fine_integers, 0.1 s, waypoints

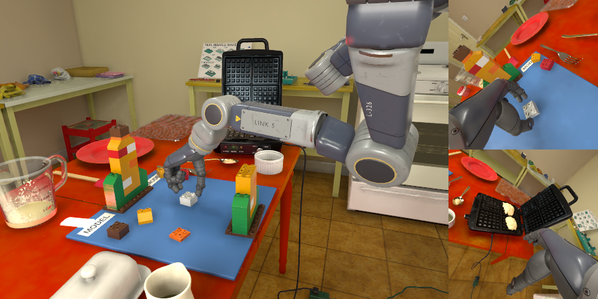R 398 -503 239, 0 0 -100, 100 -1 0, 96, tips 15 -12 123, 21 106 124, 4 106 125, -13 107 122, -28 104 102. L 508 94 47, -1 0 -100, -99 -17 1, 44, tips 15 -17 124, 24 -77 126, 7 -76 126, -10 -40 66, -22 -40 59. Base. Camera -2 584 414, 58 -73 -35, -79 -62 -2
39775,-50267,23861,22299,22090,55,9600,1498,-1204,12306,2111,10565,12424,396,10633,12532,-1253,10668,12163,-2814,10436,10223,50754,9424,4721,24023,-20197,-95,4400,1527,-1746,12412,2411,-7660,12560,669,-7632,12562,-970,-4013,6598,-2175,-3956,5904,0,0,0

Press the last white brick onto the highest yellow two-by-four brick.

39750,-50312,23834,22217,22206,-32,9600,1492,-1200,12307,2112,10562,12425,393,10631,12533,-1256,10666,12164,-2816,10434,10224,50748,9390,3772,24072,-20169,-59,4468,1519,-1770,12410,2413,-7650,12560,667,-7626,12566,-977,-4125,6443,-2161,-3957,5910,-29,-17,-1
